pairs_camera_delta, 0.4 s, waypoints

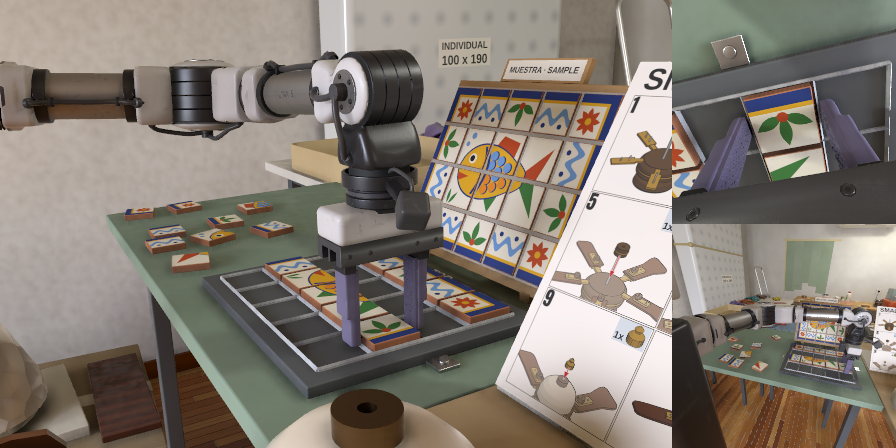R 46 96 614, 4 96 26, -89 16 -44, 60. Base. Camera 285, -4 -96 -26

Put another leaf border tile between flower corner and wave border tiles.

position x=-2 y=-34 z=+11 rotation rx=+0.1 ry=+1.9 rz=+0.6 | base forward=+0 left=+0 turn_left=+0.0
